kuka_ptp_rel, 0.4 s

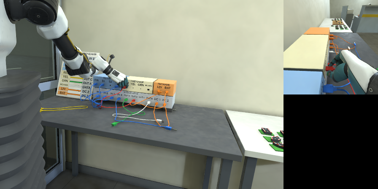R joints 45 17 38 -38 -82 140, 557 -559 146, 41 -42 -81, -71 -70 0, 4, tips 9 35 123, 15 62 126, 7 45 62, -10 43 56, -22 42 51. Torso joints 417. Base. Camera -711 -326 395, 94 -26 -23, -25 -97 6

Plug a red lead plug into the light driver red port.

PTP_REL {A1 -0.38, A2 -0.03, A3 0.84, A4 0.04, A5 -0.41, A6 -0.19}
GRIP(17.3)
SET_thumb({thumb_x 3.5, thumb_y -9.4, thumb_z 1.0})
SET_index({index_x -0.2, index_y 9.0, index_z -0.7})
SET_middle({middle_x -0.5, middle_y -1.3, middle_z 6.6})
SET_ring({ring_x 0.1, ring_y -2.6, ring_z 6.2})
SET_little({little_x -0.2, little_y -0.8, little_z 4.3})
